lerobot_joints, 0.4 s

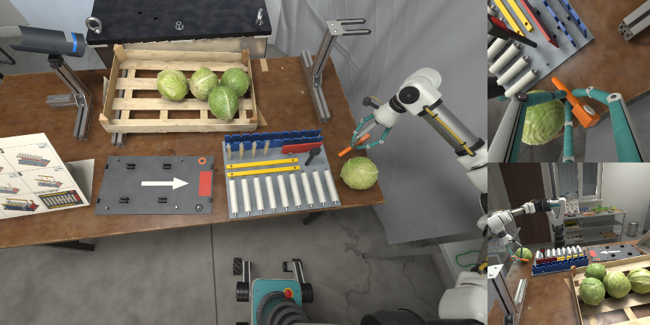R joints 88 47 -74 89 99 -97 100, 634 -250 94, -14 23 -96, 51 -82 -27, 13, tips 0 -11 199, 13 7 199, -11 7 200. Torso joints 254. Base. Camera 191 193 868, 41 -2 -91, 2 -100 3
{"j1.pos": 87.8, "j2.pos": 47.5, "j3.pos": -73.9, "j4.pos": 88.8, "j5.pos": 98.6, "j6.pos": -96.6, "j7.pos": 100.3, "grip.pos": 8, "thumb_x.pos": 0.0, "thumb_y.pos": -11.4, "thumb_z.pos": 198.8, "index_x.pos": 12.6, "index_y.pos": 7.0, "index_z.pos": 199.4, "middle_x.pos": -11.4, "middle_y.pos": 6.6, "middle_z.pos": 199.7, "t1.pos": 254.1, "forward.pos": 0.0, "left.pos": 0.0, "turn_left.pos": 0.0}

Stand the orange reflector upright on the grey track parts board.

{"j1.pos": 91.6, "j2.pos": 47.8, "j3.pos": -76.5, "j4.pos": 98.3, "j5.pos": 90.8, "j6.pos": -98.7, "j7.pos": 108.7, "grip.pos": 0, "thumb_x.pos": 0.0, "thumb_y.pos": -8.6, "thumb_z.pos": 198.0, "index_x.pos": 2.7, "index_y.pos": 4.4, "index_z.pos": 196.3, "middle_x.pos": -1.3, "middle_y.pos": 4.0, "middle_z.pos": 196.4, "t1.pos": 254.0, "forward.pos": 0.0, "left.pos": 0.0, "turn_left.pos": 0.0}
